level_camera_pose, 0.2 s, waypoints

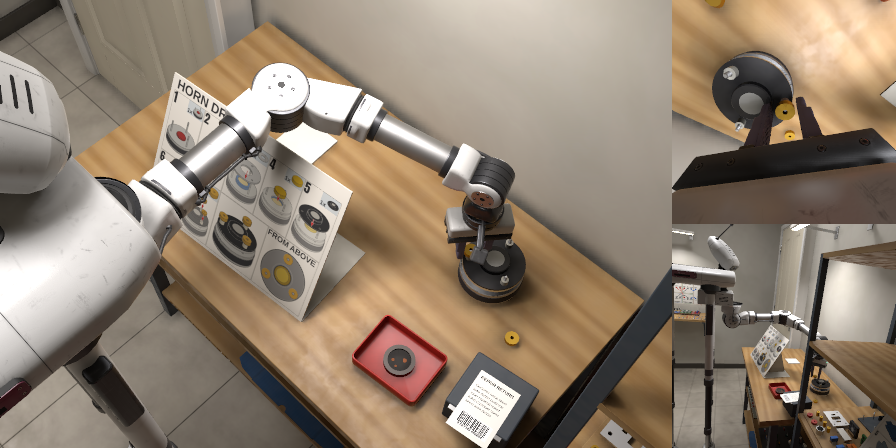R 230 1302 736, 0 100 1, -100 0 -8, 34. Base. Camera 2195, -1 85 52, 100 1 0
R558825434500600501400500492034 B500500500

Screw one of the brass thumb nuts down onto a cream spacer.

R558825434500600501450501414034 B499500500
